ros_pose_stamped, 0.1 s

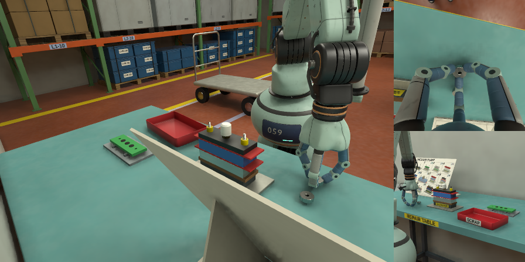R 398 176 19, 0 0 -100, 54 84 0, 20, tips 0 -17 144, 16 8 145, -16 9 145. Base. Camera 898 211 357, -74 -52 -42, -55 83 -7
pose: {position: {x: 0.3977, y: 0.1760, z: 0.0188}, orientation: {x: -0.284, y: -0.959, z: 0.001, w: 0.001}}
gripper: {position: 0.0199}
thumb: {thumb_x: 0.0000, thumb_y: -0.0172, thumb_z: 0.1443}
index: {index_x: 0.0162, index_y: 0.0080, index_z: 0.1448}
middle: {middle_x: -0.0165, middle_y: 0.0086, middle_z: 0.1446}
base: {forward: 0.0000, left: 0.0000, turn_left: 0.000}

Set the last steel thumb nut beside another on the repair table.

pose: {position: {x: 0.3979, y: 0.1757, z: 0.0185}, orientation: {x: -0.284, y: -0.959, z: 0.001, w: 0.001}}
gripper: {position: 0.0049}
thumb: {thumb_x: 0.0000, thumb_y: -0.0006, thumb_z: 0.1353}
index: {index_x: -0.0098, index_y: -0.0040, index_z: 0.1268}
middle: {middle_x: 0.0090, middle_y: -0.0039, middle_z: 0.1271}
base: {forward: 0.0000, left: 0.0001, turn_left: 0.000}
